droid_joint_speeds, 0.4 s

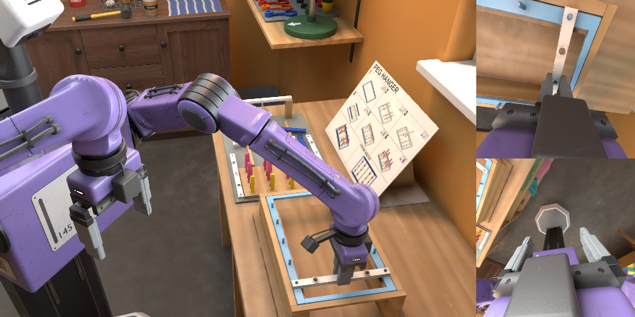R joints 150 36 74 107 100 120 -154, 345 -97 424, 0 0 -100, 0 -100 0, 94. L joints 124 -13 -14 70 40 -67 48, 617 225 122, 0 0 -100, 63 -78 0, 15. Torso joints 697. Base. Camera 752 -411 910, -42 68 -60, 86 51 -2

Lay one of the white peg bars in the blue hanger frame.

[0.00, 0.00, 0.00, 0.00, 0.00, 0.00, 0.00, 0.00, 0.00, 0.00, 0.00, 0.00, 0.00, 0.00, 0.00, 0.68, 0.000, 0.000, 0.000, 0.000]
